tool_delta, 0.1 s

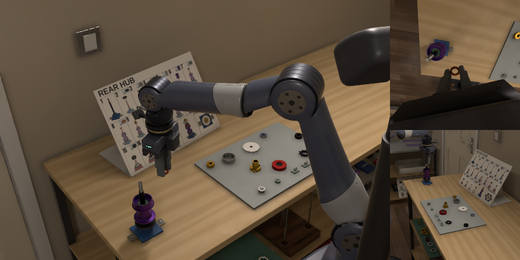R -111 742 969, 0 100 0, 44 0 90, 22. Base. Camera 938, -2 54 84, 100 4 0

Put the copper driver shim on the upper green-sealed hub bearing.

R530462490500500488478 B500500500
